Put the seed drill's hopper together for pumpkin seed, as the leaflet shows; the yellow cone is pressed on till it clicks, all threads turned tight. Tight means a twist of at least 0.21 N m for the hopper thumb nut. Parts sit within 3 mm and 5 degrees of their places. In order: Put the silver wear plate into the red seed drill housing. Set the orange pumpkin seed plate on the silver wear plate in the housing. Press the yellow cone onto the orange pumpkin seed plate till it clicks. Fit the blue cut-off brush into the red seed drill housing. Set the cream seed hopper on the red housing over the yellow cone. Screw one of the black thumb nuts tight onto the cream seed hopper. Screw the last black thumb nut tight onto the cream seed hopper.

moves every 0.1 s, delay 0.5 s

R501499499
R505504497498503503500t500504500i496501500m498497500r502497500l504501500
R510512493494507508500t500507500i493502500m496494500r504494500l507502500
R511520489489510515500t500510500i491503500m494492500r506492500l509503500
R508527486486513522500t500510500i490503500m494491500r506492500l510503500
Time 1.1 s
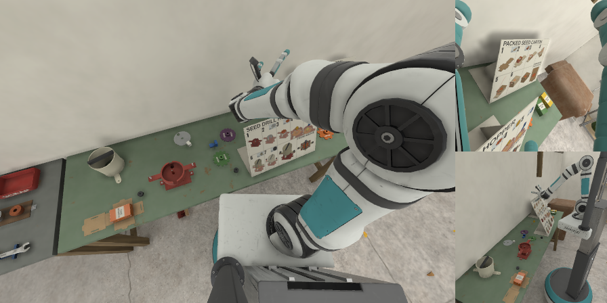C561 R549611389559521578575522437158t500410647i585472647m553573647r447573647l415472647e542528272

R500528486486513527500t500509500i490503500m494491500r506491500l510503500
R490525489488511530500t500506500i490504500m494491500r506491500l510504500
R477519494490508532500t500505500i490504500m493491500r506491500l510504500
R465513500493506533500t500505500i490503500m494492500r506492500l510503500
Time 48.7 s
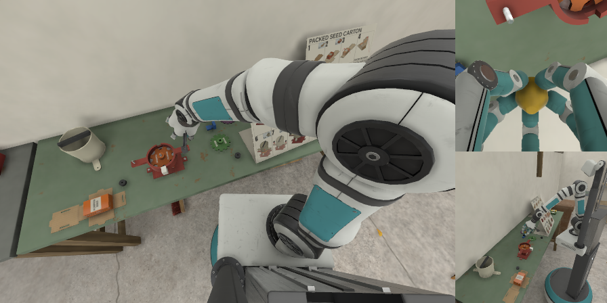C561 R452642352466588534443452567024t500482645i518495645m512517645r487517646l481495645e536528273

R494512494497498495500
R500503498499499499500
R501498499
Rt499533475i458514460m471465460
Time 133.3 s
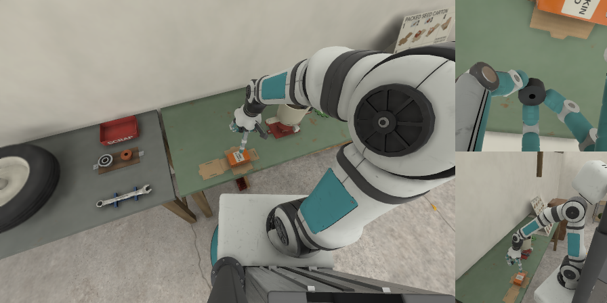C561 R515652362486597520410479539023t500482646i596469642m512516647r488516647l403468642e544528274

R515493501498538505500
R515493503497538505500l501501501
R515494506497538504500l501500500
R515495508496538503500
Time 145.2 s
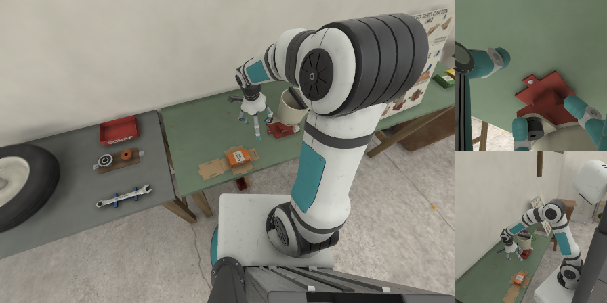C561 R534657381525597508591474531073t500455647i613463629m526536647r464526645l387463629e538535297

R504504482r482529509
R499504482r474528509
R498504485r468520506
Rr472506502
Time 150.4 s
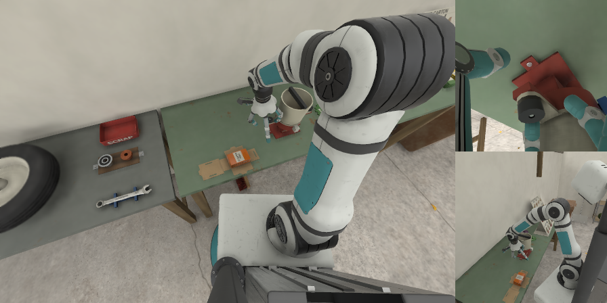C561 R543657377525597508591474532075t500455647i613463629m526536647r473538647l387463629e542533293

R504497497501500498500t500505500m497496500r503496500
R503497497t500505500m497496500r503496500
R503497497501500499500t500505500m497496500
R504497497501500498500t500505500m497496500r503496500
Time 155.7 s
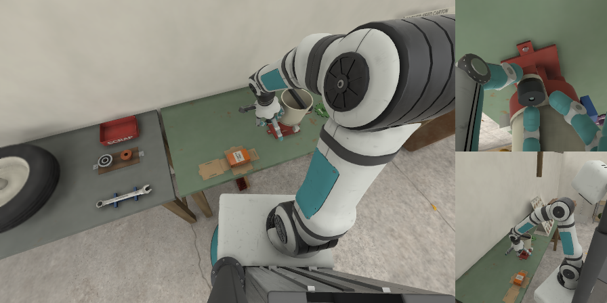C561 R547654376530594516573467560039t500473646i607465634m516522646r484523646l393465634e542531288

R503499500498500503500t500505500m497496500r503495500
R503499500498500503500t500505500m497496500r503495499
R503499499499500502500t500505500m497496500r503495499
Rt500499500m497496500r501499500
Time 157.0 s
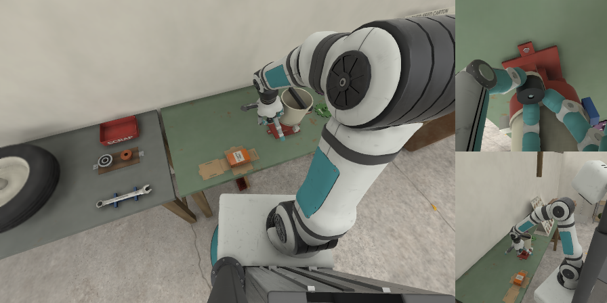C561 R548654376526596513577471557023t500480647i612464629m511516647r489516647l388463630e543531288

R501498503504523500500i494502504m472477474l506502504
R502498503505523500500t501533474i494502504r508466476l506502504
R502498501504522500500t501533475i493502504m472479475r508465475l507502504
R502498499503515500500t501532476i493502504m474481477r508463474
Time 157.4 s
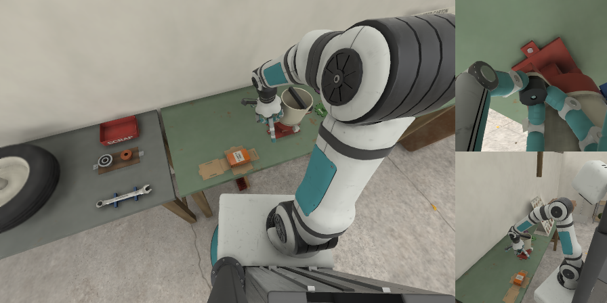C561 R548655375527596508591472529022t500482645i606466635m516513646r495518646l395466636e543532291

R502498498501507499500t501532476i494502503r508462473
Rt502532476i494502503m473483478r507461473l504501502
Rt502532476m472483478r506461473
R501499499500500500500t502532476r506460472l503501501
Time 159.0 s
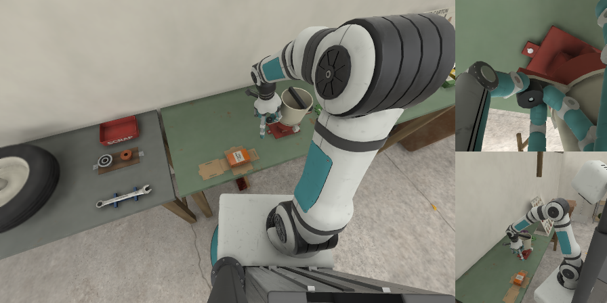C561 R547655376527596502596473488020t500483644i589471645m514511645r496520646l411471645e542533294

R501499497499486497500t500500499m499501499r499500499
R500499497498483496500t500500499m499501499
R499499498497479496500t500497499m501504499r497503499
R499499498496473496500t500493501i512496494m501507500r492504500l489496494
R500499497496469497500t500492501i513496492m500508500r492504500l487496492
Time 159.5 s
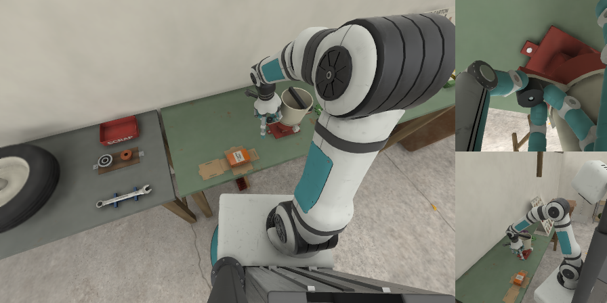C561 R548654376528596503596472492024t500481645i589471645m516512646r495521647l411471645e542533293

R501499498496468497500t500495502i513496492m500507501r492499501l487496492
R502499499496474498500t500499501i511496492m499503501l488496491
R501499499498487499500i511496492l489496491
R501500499i509497493r499498500l491497493
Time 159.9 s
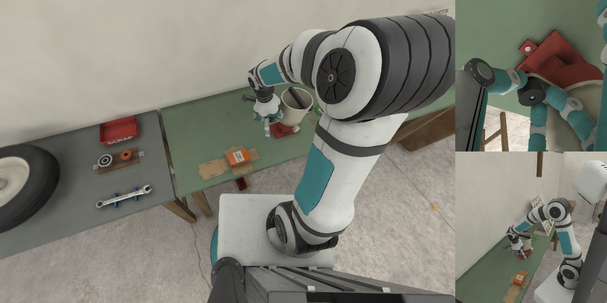C561 R547655376531595508593468518028t500479645i589471645m516515646r494523646l411471645e542532291

hold
hold
Ri502500498l499500499
Ri501500499
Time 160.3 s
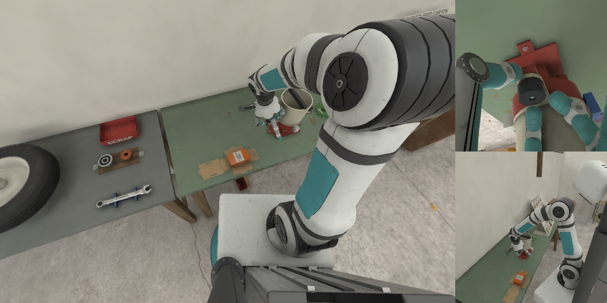C561 R547654376530594516574466558040t500472646i603466637m516522646r485524647l397466637e542531288

R502499499
hold
hold
hold
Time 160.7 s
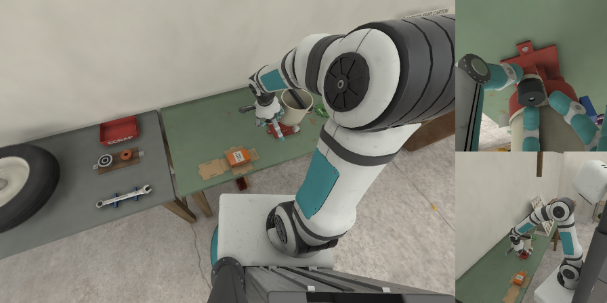C561 R547655376530594516573466560038t500473646i612464630m516522647r484522647l388463630e542531288

R502499499499500502500t500503500m498497500r502497500
R503499499499500503500t500504500m497496500r503496500
R503499500499500503500t500504500m497496500r503496500
R503499500498500503500t500504500m497496500r503496500
Rt500504500m497496500r503496500
Rt500501500m497496500r503496500
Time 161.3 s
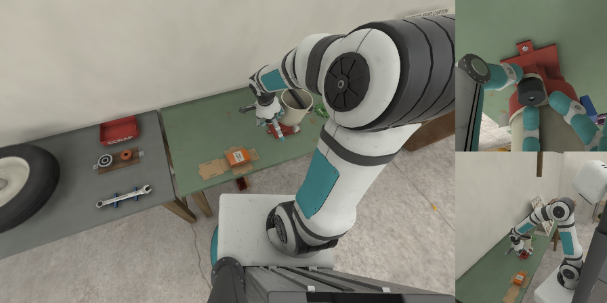C561 R547655376530594516573466560038t500473646i613464629m516522647r484522647l387463629e542531288

Rt500499500r501500500
R502500499500501501500t500515492i498501502m492490493r508490493l503501502
R501500499501509501500t500529481i494502505m485480484r515480484l506502505
R501500499503517501500t500537471m480473475r520473476l506502505
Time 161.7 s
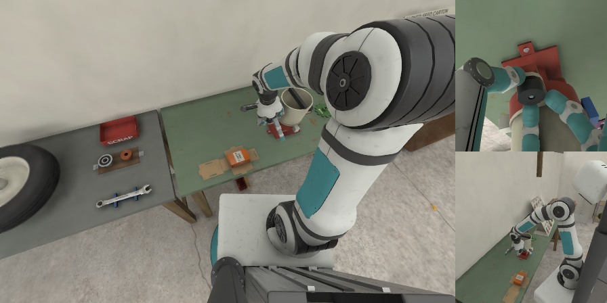C561 R548654376526595514574471560028t500477646i613464629m513518647r487517647l387463629e543531288

R501499499503521501500t500535473i494502505l506502505
R501498500503522501500i494502505r517472477l506502505
R501498501504522501500t500533475i494502505r515471477l506502505
R501498501504521501500i494502504m476476475r512471477l506502504
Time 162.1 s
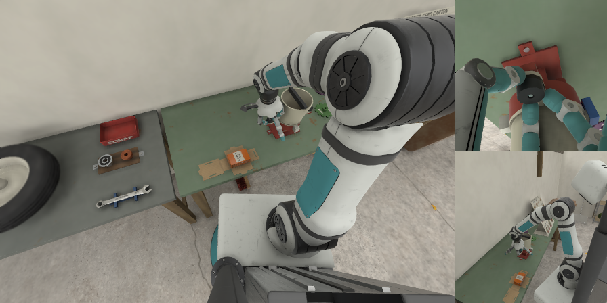C561 R548654376526596514575472560024t500478647i612464630m511516647r488515647l388464629e543531288

R501498502504522501500i494502504m474477475l506502504
R501498503504522500500i493502504m472478475r508469478l506502504
R501498503504522500500t501532475i493502504m471480475r506468478l507502504
R501498503504522500500t501532476i494502504m470480475r506467478l507502504
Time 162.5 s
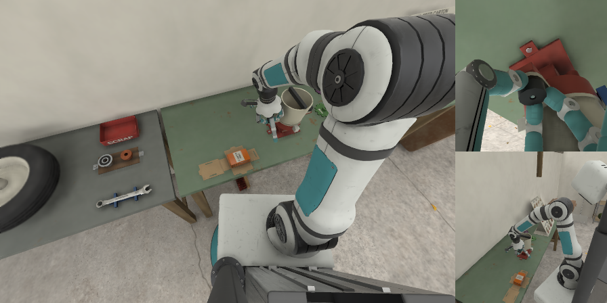C561 R548655376527596509589471535021t500481645i606466635m514513646r493516646l395466635e543532290

R502498503503514499500t501532476i495502503r505467478
R502498502502506499500t502532476i496501502m469480475l505502502
Rt502532476i499500500m469481475r504465477
Rt502531476i499500500m473481476r507464474
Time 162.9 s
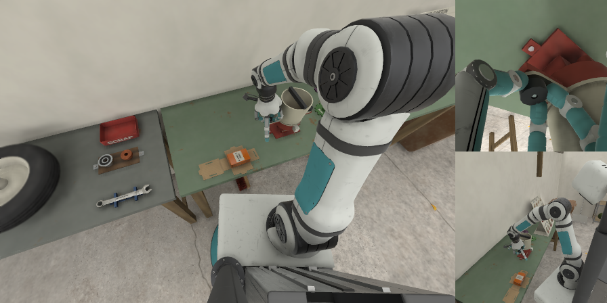C561 R548655375528596504596472505022t500482644i598468640m517511646r497518645l402468640e542533293

R501499498500500500500t502531477i499500500m474482477r508463474
Rt502531477i498501501r508463473
Rt502530478m474482477
Rt502530478r508462473
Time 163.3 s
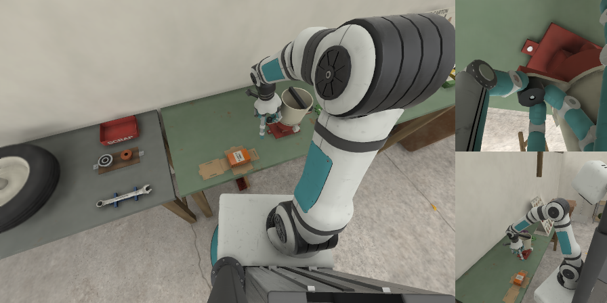C561 R548655376528596502595472485020t500482644i592470644m514511646r494519646l409470644e542533294

Rt502527482m477484481r512466475
R502499497499495500500t501512494m490492494r506486493
R503499497498488500500t500499500m500500501r500500501
R502498496498485500500m500501500r500501500
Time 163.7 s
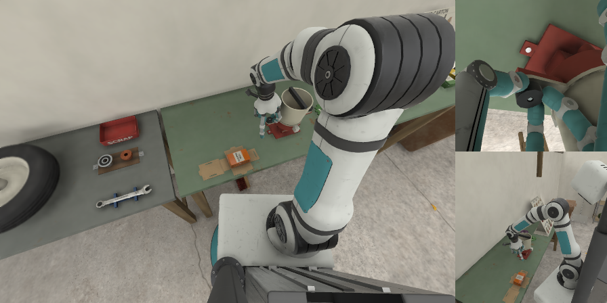C561 R548655376529596502595472485020t500483644i590471645m512511645r493519646l411471645e542533294

R501498496498484499500t500500499m500500499r500501499
R500496497498485499500t500501499m500500499r500501499
R499492497498487499500t500499499i502499499m500501498r498502499l498499499
R492484495500492500500t500494500i507498496m503506499r494505500l493498497
R484478493502496501500t500488501i513496492m505512499r491507500l488496493
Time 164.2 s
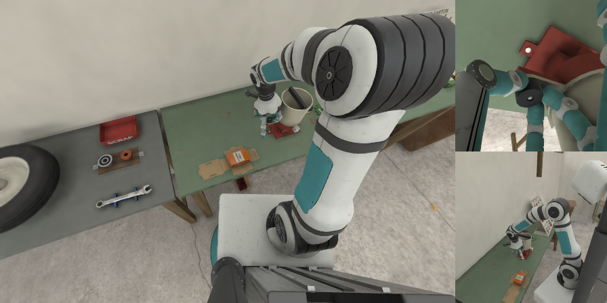C561 R548655376528596504596472494022t500481645i589471645m513512646r493519647l411471645e542533293

R481475491511495504500t500486502i515495491m506513501r489508501l487496492
R481475490522492508500t500487502i515495489m506512501r490508501l487496491
R478470488520489513500i511496491r493505500l490497493
R473464487511487516500t500497500i507497494l493497495
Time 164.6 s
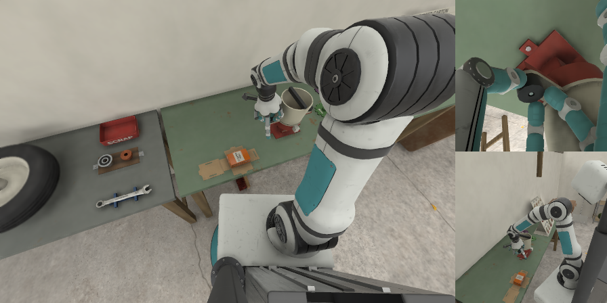C561 R547653376528596507594471515026t500479645i589471645m515514647r492520646l411471645e542532290

R474465490504487515500i505498496l495498496
R478471492501489512500l495498496
R487482495499493507500
R495493498
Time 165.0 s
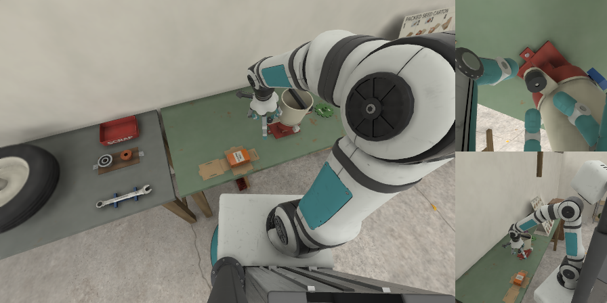C561 R539643373522594526594473519052t500465646i605466636m520526646r481528647l398467637e544528273

hold
hold
R501499500
hold
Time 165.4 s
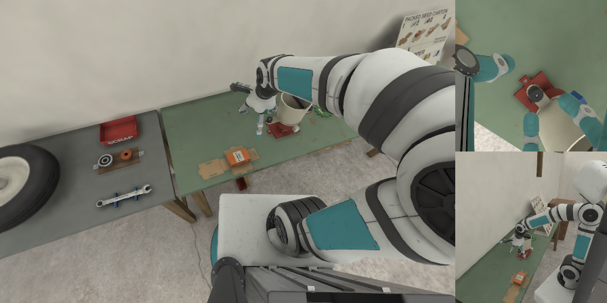C561 R527629369496593538594490534060t500462646i613463629m523530647r478531647l389464631e548527255

hold
hold
hold
hold
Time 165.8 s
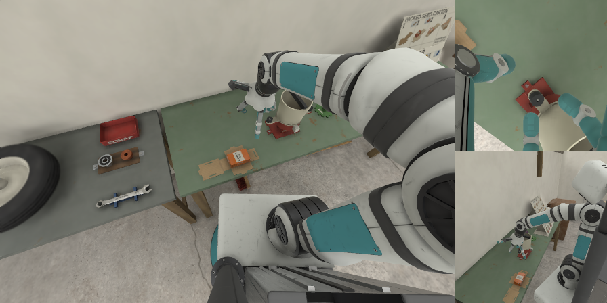C561 R526627368494593537593492536060t500462646i613463629m523530647r478531647l387463629e548527254

hold
R501499500
hold
hold
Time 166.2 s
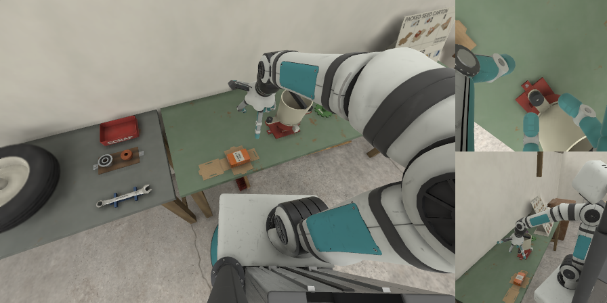C561 R526627369494593537593492536060t500462646i613463629m523530647r478531647l387463629e548527255

hold
hold
hold
hold
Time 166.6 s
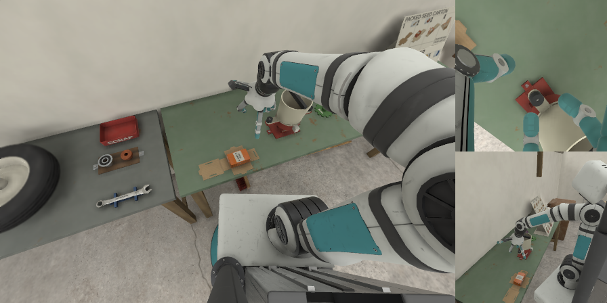C561 R526627369494593537593492536060t500462646i613463629m523530647r478531647l387463629e548527255

done
